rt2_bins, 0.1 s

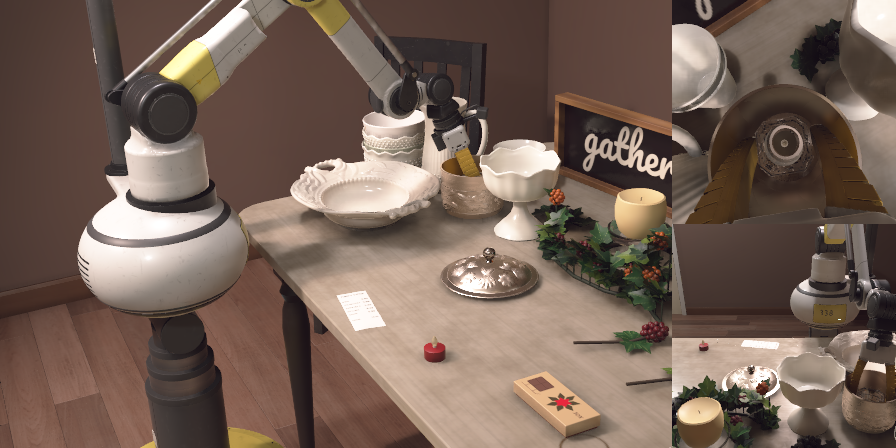R 740 19 52, 35 -13 -93, -35 -94 0, 76. Camera -337 -1812 867, 34 86 -39, 92 -39 -7

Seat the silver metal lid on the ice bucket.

0 128 128 132 128 128 128 69
